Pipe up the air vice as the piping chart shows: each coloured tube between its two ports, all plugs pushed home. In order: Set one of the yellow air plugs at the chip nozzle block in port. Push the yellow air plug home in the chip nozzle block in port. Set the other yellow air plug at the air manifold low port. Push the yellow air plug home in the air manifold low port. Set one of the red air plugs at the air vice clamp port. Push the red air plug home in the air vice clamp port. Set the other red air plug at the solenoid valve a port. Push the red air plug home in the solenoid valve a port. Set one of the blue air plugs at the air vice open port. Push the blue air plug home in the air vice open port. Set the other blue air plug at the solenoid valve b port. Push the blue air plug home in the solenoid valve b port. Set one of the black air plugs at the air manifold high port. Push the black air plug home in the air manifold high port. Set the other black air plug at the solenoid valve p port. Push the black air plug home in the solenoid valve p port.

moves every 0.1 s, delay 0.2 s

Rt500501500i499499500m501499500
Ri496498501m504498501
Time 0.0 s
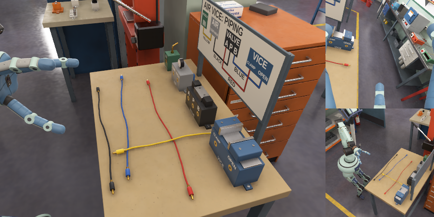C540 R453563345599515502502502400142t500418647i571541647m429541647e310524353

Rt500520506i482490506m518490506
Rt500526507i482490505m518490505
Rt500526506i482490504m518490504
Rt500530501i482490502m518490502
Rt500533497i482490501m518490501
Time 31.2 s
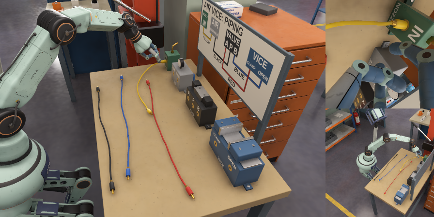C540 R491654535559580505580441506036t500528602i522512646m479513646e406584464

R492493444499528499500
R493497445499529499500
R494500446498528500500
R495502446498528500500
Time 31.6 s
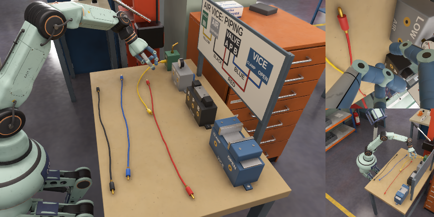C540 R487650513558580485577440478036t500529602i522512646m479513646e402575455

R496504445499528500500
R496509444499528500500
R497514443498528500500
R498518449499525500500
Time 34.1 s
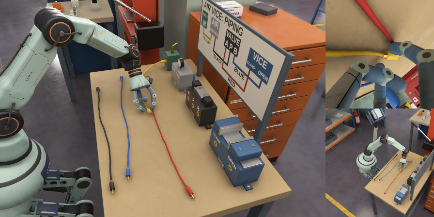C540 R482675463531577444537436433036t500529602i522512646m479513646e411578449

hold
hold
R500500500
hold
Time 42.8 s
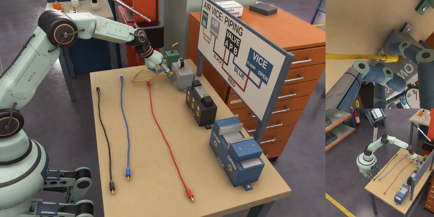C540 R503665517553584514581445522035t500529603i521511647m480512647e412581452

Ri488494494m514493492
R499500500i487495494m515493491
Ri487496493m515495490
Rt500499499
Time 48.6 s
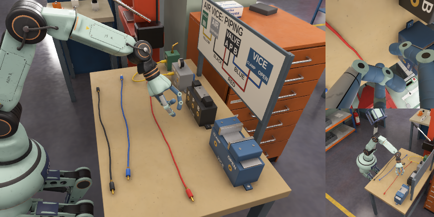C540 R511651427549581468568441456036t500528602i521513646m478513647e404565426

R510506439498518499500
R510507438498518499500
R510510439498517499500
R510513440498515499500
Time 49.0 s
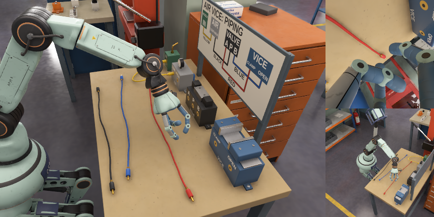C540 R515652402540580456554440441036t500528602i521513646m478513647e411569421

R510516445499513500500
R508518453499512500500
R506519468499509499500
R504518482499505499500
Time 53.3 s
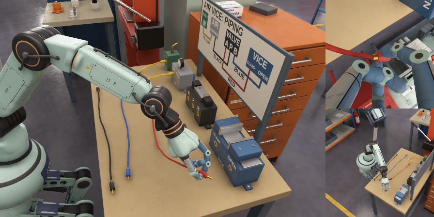C540 R530649361554579470569438462020t500528601i513504643m487503643e417574404

R504505535501474500500
R506507535501474501500
R509509535501474501500
R511510533501476501500
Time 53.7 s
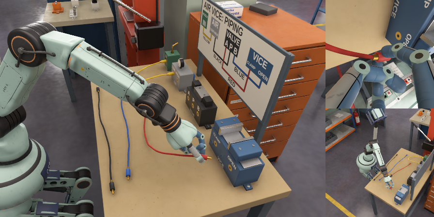C540 R531651375560579489578439487020t500528601i513504643m487503643e415572405

R513510530501479501500
R513509524501484500500
R511507516500489500500
R506504508500494500500
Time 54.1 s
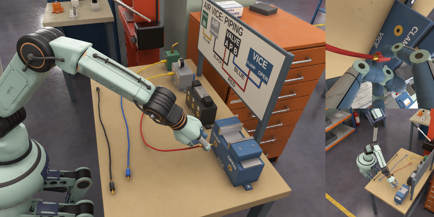C540 R536655391559580512578440517020t500528601i513504643m487503643e419576405

hold
hold
hold
hold
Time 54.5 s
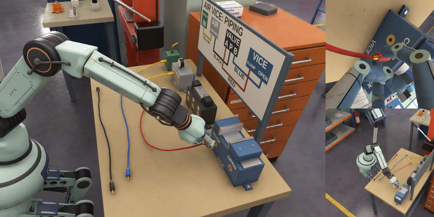C540 R539656394558580517577440523020t500528601i513504643m487503643e422579404

hold
R499506502
R499512504
R500515506501499499500
R501515508
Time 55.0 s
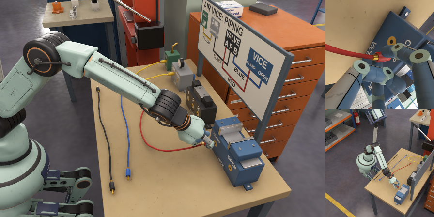C540 R538658394558580517577440522020t500528601i513504643m487503643e423579404

R502512507500499499500
R504508505
R503504502
hold
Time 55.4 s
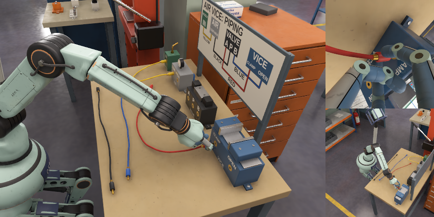C540 R539664397559579518575439523020t500528601i513504643m487503643e424581405

R500500500
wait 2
R501500500500500499500
R502500501
R503500502
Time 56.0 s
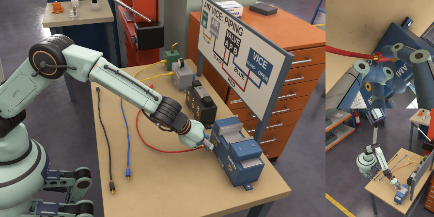C540 R540665398559579518575438523020t500528601i513504643m487503643e425582405

R505499502
R506499502
R507499502
R508499502
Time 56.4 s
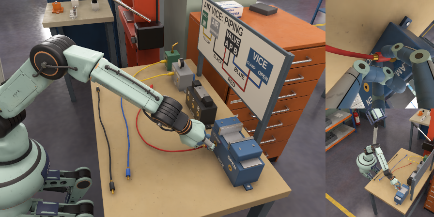C540 R541664398559578518575438523020t500528601i513504643m487503643e426582405

R508500502
R506501502
hold
R500501501
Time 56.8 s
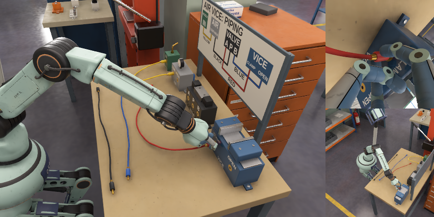C540 R543664399559578518575438523020t500528601i513501642m487500642e427584405

R498501500
hold
hold
hold
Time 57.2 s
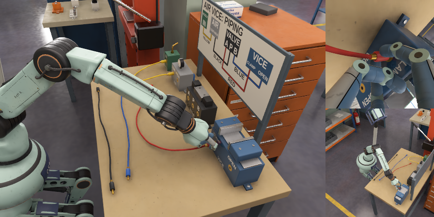C540 R543664399560578518575438523020t500528601i513501642m487500642e427584405

hold
Rt500500499i503503499m496503499
Ri507504499m493504499
Ri507504499m493504499
R500500500i507504498m493504498
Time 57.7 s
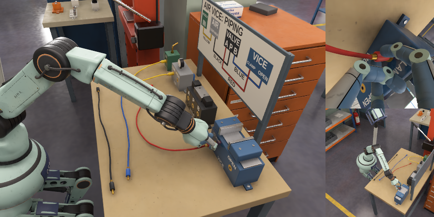C540 R543664399559578518575438523021t500528601i513502642m487501642e427584405

Rt500500501i507507503m492508503
Ri503506504m496507504
Rt500500502i499504504m501505504
Ri498502503m502503503
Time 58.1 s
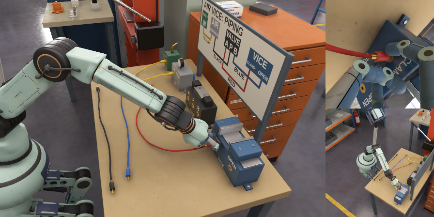C540 R543664399559578518575438523031t500528600i520506640m480505640e427584405

Rm502501502
Ri500501502
hold
hold
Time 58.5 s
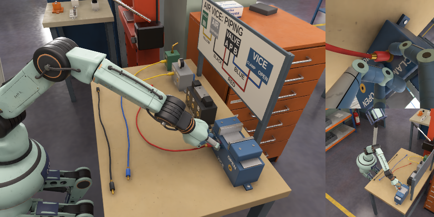C540 R543664399559578518575438523036t500528602i522512646m478512646e427584405

R495501499
R490501498
R488501497
R489502497
hold
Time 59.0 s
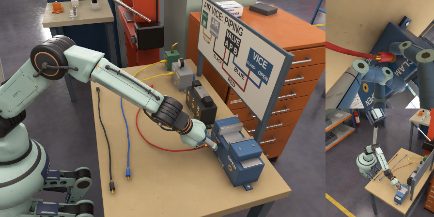C540 R541665398560578518575438523036t500528602i522513647m478512646e426582405

hold
R500500500
hold
Ri491495500m507496501
Ri486492494m513493495
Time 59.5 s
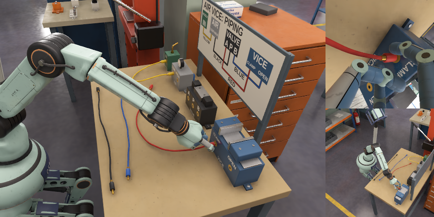C540 R538665398559578518575438523036t500528602i522513647m478512646e424581405

Ri485492494m514493495
Ri485492492m514492493
Ri487493493m513493493
Ri487494492m514494492
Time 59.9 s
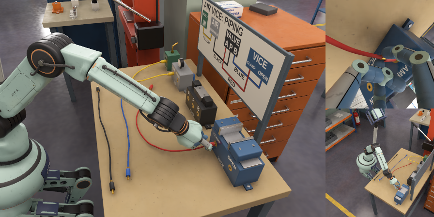C540 R538665398559578518575438523020t500528602i511505643m488506644e424581405

Ri488496493m512497493
Rt500500499i489497494m512499494
Rt500500497
hold
Rt500500499
hold
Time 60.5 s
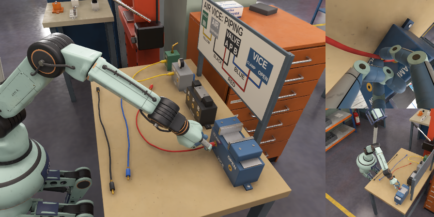C540 R539665398559578518575438523017t500528601i509503642m489503643e424581405

hold
R503498500
R508497501
R511497502
R513498504t500500502
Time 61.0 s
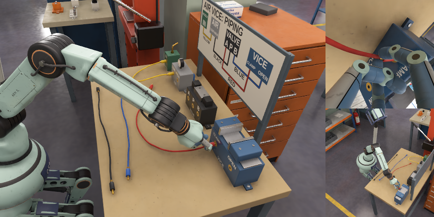C540 R539665398559578518575438523016t500528600i509502642m489502643e424581405

R514498505t500500499i489504497m511506497
R515499505i490508499m510509499
R513500504i491510500m509511500
R512499503i488508498m512509498
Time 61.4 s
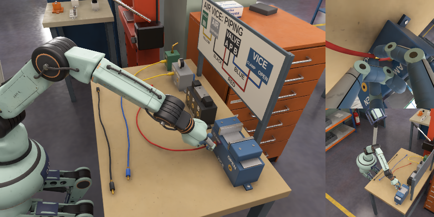C540 R543664399559579518575438523019t500528600i509493639m489494640e427584405

Rt500500501
R509500503
R501501501
R493502499
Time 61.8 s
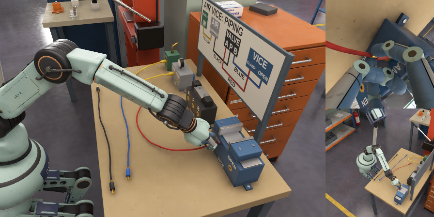C540 R544664399559579518576439523022t500528599i510489638m490490638e428585405

R490503498
R490503497
R493501498i488500494m513502494
Rt500500499i487496492m513497493
